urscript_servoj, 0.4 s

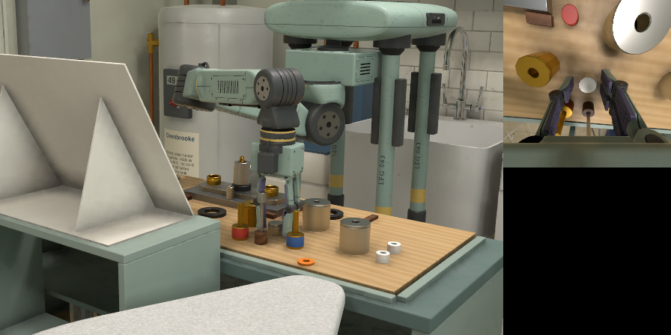R joints 25 106 -84 93 -74 94 -117, 713 211 36, 0 0 -100, -12 99 0, 46. Torso joints 574. Camera 1732 893 412, -79 -57 -22, -59 81 2
servoj([0.4320, 1.8440, -1.4741, 1.6191, -1.2931, 1.6492, -2.0472])
rq_move(157)
set_torso([0.574])

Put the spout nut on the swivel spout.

rq_move(214)
